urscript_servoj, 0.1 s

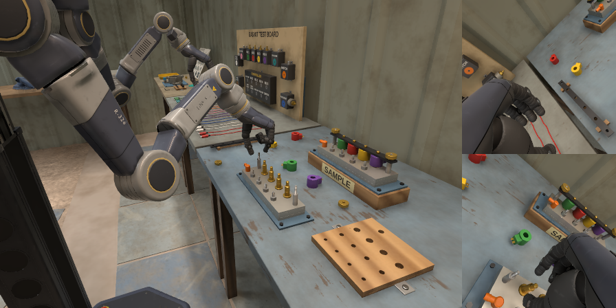R joints -4 28 -35 88 -8 -84 42, 504 -11 105, 0 0 -100, 100 -5 0, 16, tips 15 25 125, 15 68 125, 6 43 74, -10 41 66, -21 39 60. L joints 70 46 -49 109 51 -96 -4, 438 347 251, 0 0 -100, -98 18 0, 39, tips 15 -20 124, 21 -75 125, 4 -74 125, -12 -75 122, -27 -77 109. Torso joints 636. Base. Camera 204 -688 425, 28 87 -41, 94 -33 -5
servoj([-0.0739, 0.4856, -0.6192, 1.5305, -0.1419, -1.4596, 0.7306]) # right
rq_move(212) # right
set_thumb([0.015, 0.025, 0.125]) # right
set_index([0.015, 0.068, 0.125]) # right
set_middle([0.006, 0.043, 0.074]) # right
set_ring([-0.010, 0.041, 0.066]) # right
set_little([-0.021, 0.039, 0.060]) # right
servoj([1.2246, 0.8065, -0.8504, 1.9034, 0.8877, -1.6833, -0.0771]) # left
rq_move(150) # left
set_thumb([0.015, -0.020, 0.124]) # left
set_index([0.021, -0.075, 0.125]) # left
set_middle([0.004, -0.074, 0.125]) # left
set_ring([-0.012, -0.075, 0.122]) # left
set_little([-0.027, -0.077, 0.109]) # left
set_torso([0.636])
set_base([0.000, 0.000, 0.0000])

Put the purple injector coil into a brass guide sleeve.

servoj([0.1064, 0.5501, -0.5797, 1.4292, 0.2017, -1.2665, 0.1840]) # right
set_middle([0.006, 0.044, 0.074]) # right
servoj([1.2244, 0.8065, -0.8507, 1.9025, 0.8875, -1.6829, -0.0776]) # left
set_little([-0.027, -0.078, 0.109]) # left
set_base([0.000, 0.000, 0.0002])
